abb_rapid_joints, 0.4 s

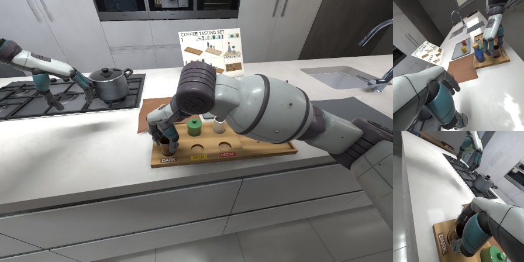R joints 101 30 -69 124 60 -79 37, 587 101 987, -1 0 -100, 64 77 -1, 38, tips 22 28 153, 30 85 155, 6 87 154. L joints 92 70 -43 98 102 -80 -30, 697 424 1079, 0 0 -100, -58 82 0, 64, tips 22 -16 153, 30 -101 154, 6 -100 154. Torso joints 403. Base. Head 0 42. Camera 231 0 1361, 74 0 -67, 0 -100 0
T_ROB_R: MoveAbsJ [100.6,29.9,-68.5,123.6,59.8,-79.3,37.2], vmax, fine, tool0;
T_ROB_R: g_MoveTo 37.9;
T_ROB_R: Set_thumb [21.9,28.0,153.1];
T_ROB_R: Set_index [30.2,85.4,154.6];
T_ROB_R: Set_middle [5.7,87.3,154.4];
T_ROB_L: MoveAbsJ [92.0,70.4,-42.6,97.9,102.4,-79.8,-30.4], vmax, fine, tool0;
T_ROB_L: g_MoveTo 64.4;
T_ROB_L: Set_thumb [21.6,-15.7,153.0];
T_ROB_L: Set_index [29.8,-100.7,154.3];
T_ROB_L: Set_middle [6.2,-100.1,154.2];
Set_torso [403.1];
Set_base [0.0,0.0,0.0];
Set_head [-0.1,41.9];

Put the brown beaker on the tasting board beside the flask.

T_ROB_R: MoveAbsJ [100.2,29.9,-68.8,123.6,59.3,-79.1,37.2], vmax, fine, tool0;
T_ROB_R: g_MoveTo 23.2;
T_ROB_R: Set_thumb [23.9,50.5,147.9];
T_ROB_R: Set_index [29.6,71.0,151.1];
T_ROB_R: Set_middle [6.4,78.9,152.1];
T_ROB_L: g_MoveTo 63.9;
T_ROB_L: Set_thumb [21.8,-15.5,153.0];
T_ROB_L: Set_index [29.8,-100.9,154.3];
T_ROB_L: Set_middle [6.2,-100.0,154.1];
Set_base [0.0,-0.1,0.0];
